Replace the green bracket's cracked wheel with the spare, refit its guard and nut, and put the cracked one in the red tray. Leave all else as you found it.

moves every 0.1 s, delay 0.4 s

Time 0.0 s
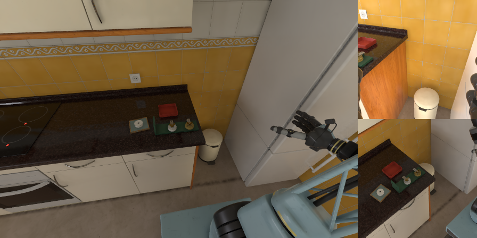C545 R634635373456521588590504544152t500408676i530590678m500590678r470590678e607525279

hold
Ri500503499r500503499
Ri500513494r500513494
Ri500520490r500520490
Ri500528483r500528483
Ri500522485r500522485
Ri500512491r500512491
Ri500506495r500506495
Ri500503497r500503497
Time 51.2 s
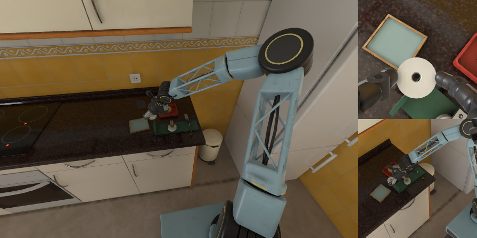C545 R460661422461584538570500571051t500461676i530599675m500535678r470603672e571543348

R552505490499511499500
R552507490499511500500r500497501
R551509489500511500500
R550512490500511499500
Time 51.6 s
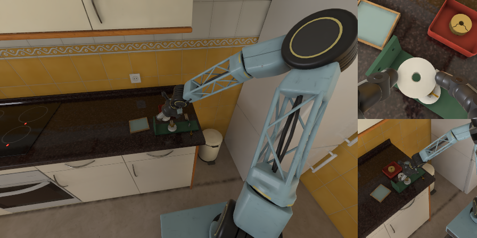C545 R482660417468584544581500558051t500461676i530599675m500535678r470598675e574531332

R548514491500511499500
R542517492499510499500
R534519494499508500500
R521519496500505500500
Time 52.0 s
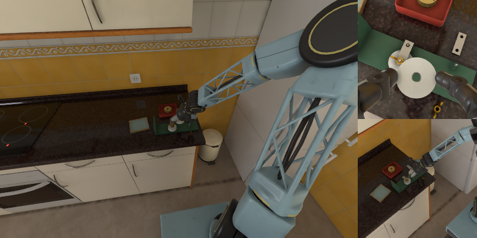C545 R503663412475584548590501544051t500461676i530599675m500535678r470595676e574523319

R511515498
R504509499500501499500
R501503500500501499500
hold
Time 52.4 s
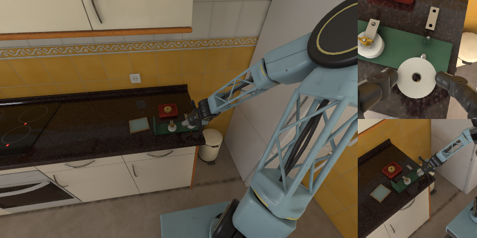C545 R520670409482585550595501532051t500461676i530599675m500535678r470595676e576522315

hold
R498500507
R495500515
R492501521
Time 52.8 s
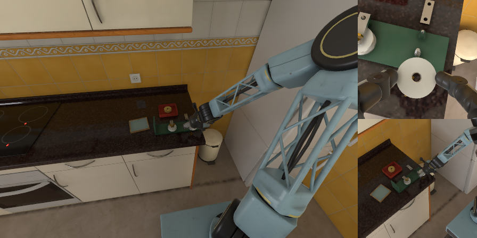C545 R522674409483585551595500531051t500461676i530599675m500535678r470595676e582526318

R492501523e491506516
R493501520500501500500e495506514
R495502514e498506511
Re500504506
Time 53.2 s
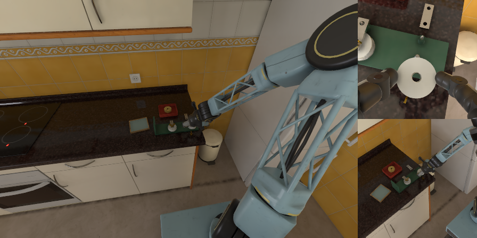C545 R520674413483585551595500531051t500461676i530599675m500535678r470595676e581526320

R500500502
hold
hold
R500500500
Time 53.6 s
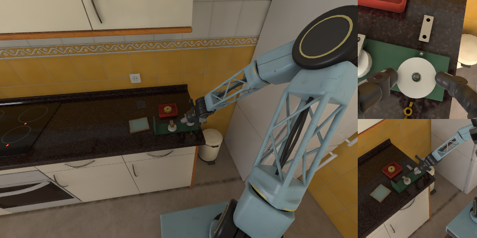C545 R518675420484585550595500530051t500461676i530599675m500535678r470595676e578529326

R499502500
R499504500
R500505500
R500505500
R500505500
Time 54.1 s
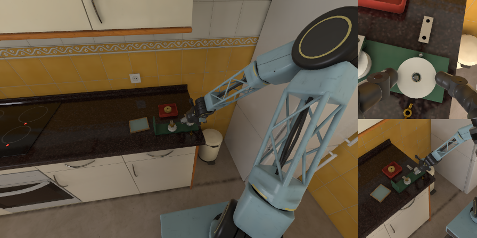C545 R518675420484585551595500530051t500461676i530599675m500535678r470595676e578529327

R500506500
R500506500
R500505500
R500505500
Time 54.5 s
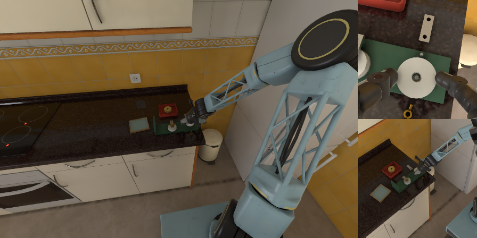C545 R518677421484585551595500530051t500461676i530599675m500535678r470595676e580531329

R500505500
R500506500
R500506500
R500506499
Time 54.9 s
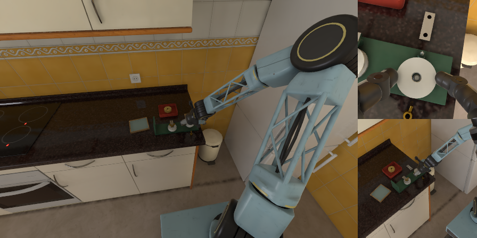C545 R518679421484585551595500530051t500461676i530599675m500535678r470595676e582533331

R500505500
R500505500
R500505500
R500505500
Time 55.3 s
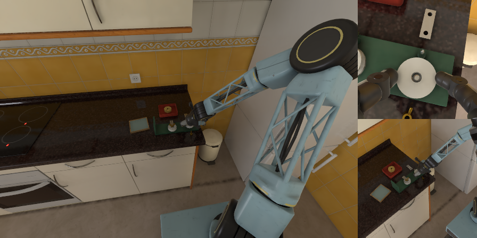C545 R518682421484585551595500530051t500461676i530599675m500535678r470595676e584536333

R500504500
R500503500
R500503500
R500504500
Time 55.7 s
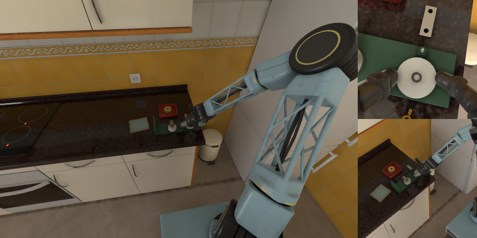C545 R518684421484585551595500530051t500461676i530599675m500535678r470595676e586538335

R500500500
hold
hold
hold
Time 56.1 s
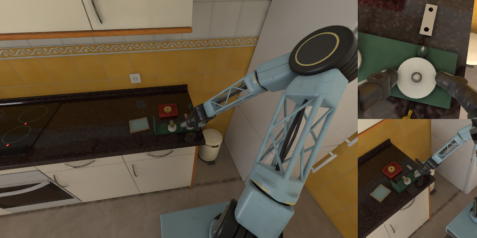C545 R518685421484585551595501530051t500461676i530599675m500535678r470595676e587539336

hold
hold
Rt500506499m500491498
Rt500501500m500498500
